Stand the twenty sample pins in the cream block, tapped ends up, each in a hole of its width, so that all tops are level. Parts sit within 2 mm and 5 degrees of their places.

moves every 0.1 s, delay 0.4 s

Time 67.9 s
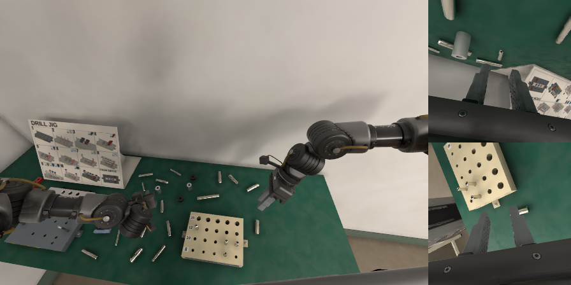C547 R539638309453586479523535591030e628556309 L419667332466562571409497459030e372593291

R532492503
R517496502
R506498501
hold
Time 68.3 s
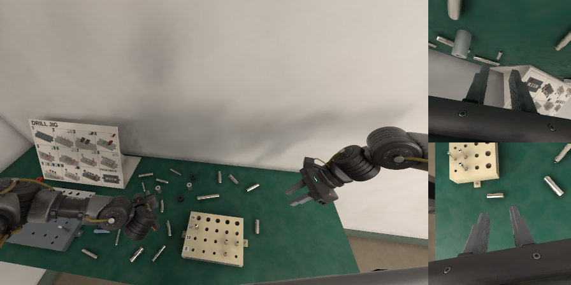C547 R563632312444583494496505600030e648554281 L420667332464560571411500454030e374595292

R500500500
L500500500
L498503504500499500490
L493513515
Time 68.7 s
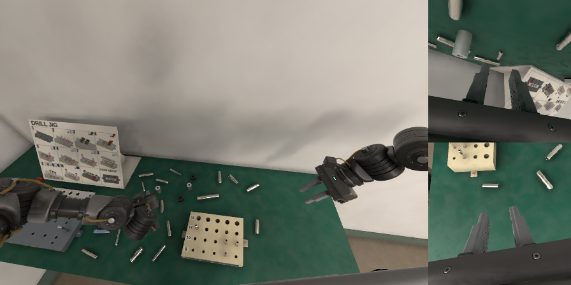C547 R572630313442581495492500600030e652553272 L420667332464560571411500454030e374595292

L488521525500499500500
L486522527
L488518522
L492512514
